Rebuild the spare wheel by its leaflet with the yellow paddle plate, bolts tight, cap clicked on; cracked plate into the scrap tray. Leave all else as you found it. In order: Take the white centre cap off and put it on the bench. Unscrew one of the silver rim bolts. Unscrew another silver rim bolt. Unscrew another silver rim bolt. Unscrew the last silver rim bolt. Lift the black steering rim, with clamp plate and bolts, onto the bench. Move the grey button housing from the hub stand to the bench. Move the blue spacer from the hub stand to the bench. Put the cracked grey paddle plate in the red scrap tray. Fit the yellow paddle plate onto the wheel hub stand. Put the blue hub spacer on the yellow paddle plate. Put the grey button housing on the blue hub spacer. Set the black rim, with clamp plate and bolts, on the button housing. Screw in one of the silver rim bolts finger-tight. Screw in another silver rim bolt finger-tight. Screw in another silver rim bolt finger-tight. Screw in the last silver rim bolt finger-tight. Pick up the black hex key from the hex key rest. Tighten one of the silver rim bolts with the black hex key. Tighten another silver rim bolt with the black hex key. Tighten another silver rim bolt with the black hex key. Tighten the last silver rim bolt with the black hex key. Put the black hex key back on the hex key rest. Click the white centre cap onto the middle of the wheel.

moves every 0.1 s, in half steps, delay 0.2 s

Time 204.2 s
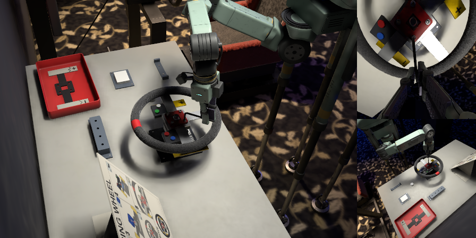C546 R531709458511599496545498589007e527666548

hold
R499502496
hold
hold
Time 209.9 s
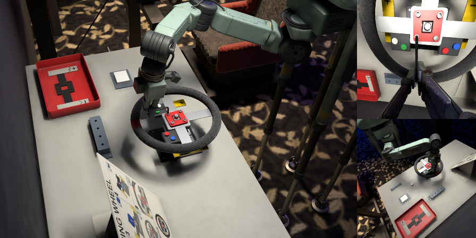C546 R486710463487599500539505408003e525673545

hold
hold
hold
hold
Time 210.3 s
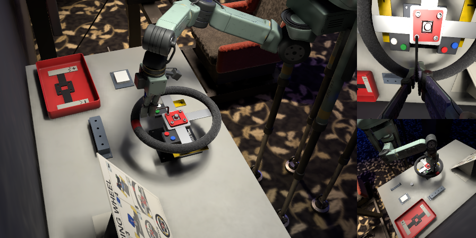C546 R486709464487599496539501408003e524674548

R497498511500518500500
R493498522500538500500
R493498536500560500500
R495500545501576499500
R503500551501586499500
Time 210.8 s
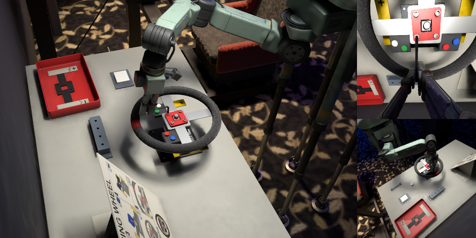C546 R485709467486599498521501402003e525673550

R511500550501586499500
R519500548501586499500
R526500544501586499500
R534500540501586499500
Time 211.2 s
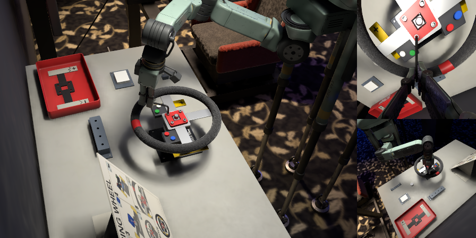C546 R486709477488599506458500409004e527669556

R540500534501586499500
R547500528501588499500
R550498519503590497500
R552500512502590496500
